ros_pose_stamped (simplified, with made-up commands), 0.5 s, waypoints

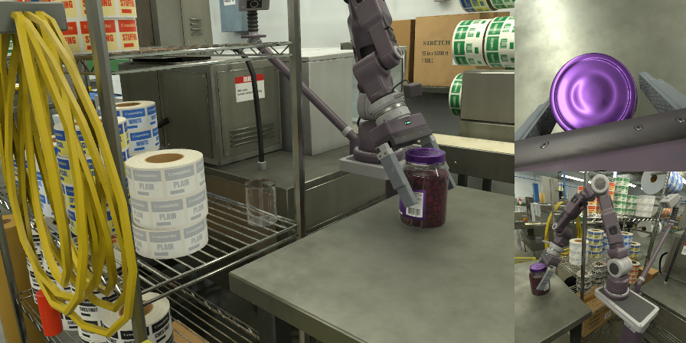R 357 275 124, 4 54 -84, 100 -8 0, 110. Camera 1137 687 418, -63 -72 -28, -74 67 -6
pose: {position: {x: 0.3571, y: 0.2751, z: 0.1238}, orientation: {x: -0.705, y: -0.649, z: -0.209, w: 0.194}}
gripper: {position: 0.1100}

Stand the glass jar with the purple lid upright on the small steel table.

pose: {position: {x: 0.3550, y: 0.2530, z: 0.1549}, orientation: {x: -0.705, y: -0.649, z: -0.209, w: 0.194}}
